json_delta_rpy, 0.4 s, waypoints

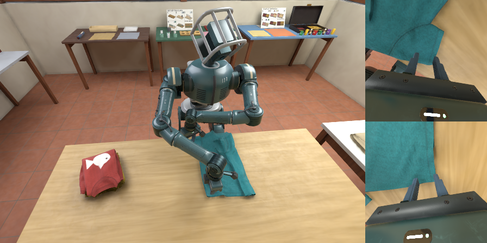R 566 -83 46, 1 0 -100, 100 1 1, 38. L 272 -142 46, 0 0 -100, 43 -90 0, 36. Base. Camera 908 -269 842, -71 9 -70, 12 99 1

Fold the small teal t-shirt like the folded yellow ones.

{"right": {"position": {"x": -1.2, "y": -8.9, "z": -30.2}}, "left": {"position": {"x": -5.4, "y": -2.5, "z": -30.1}}}
